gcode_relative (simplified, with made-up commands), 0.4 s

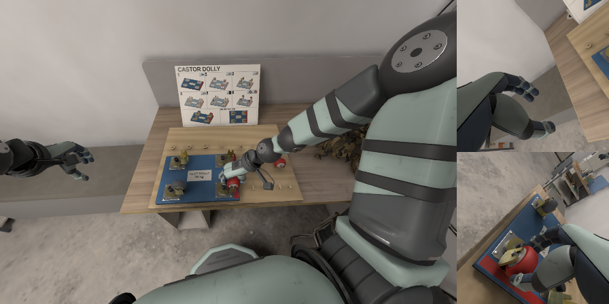R 371 -88 88, 2 0 -100, 24 97 0, 42, tips 13 9 105, 19 64 105, 5 63 105, -8 36 47. L 417 302 251, 0 0 -100, -98 -18 0, 45, tips 12 -10 105, 19 -68 105, 5 -68 106, -8 -34 55. Base. Camera 127 -16 594, 60 -14 -79, -22 -97 0

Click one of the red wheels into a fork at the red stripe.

T1 G91 G1 X0.0 Y0.0 Z0.0 A0.0 B0.0 C0.0 S44.9
T1 M100 (thumb) -2.2 -30.0 5.9
T1 M100 (index) 1.2 15.1 3.0
T1 M100 (middle) -0.1 14.0 3.7
T2 G91 G1 X-0.3 Y-0.1 Z0.2 A0.0 B0.0 C0.0 S45.0
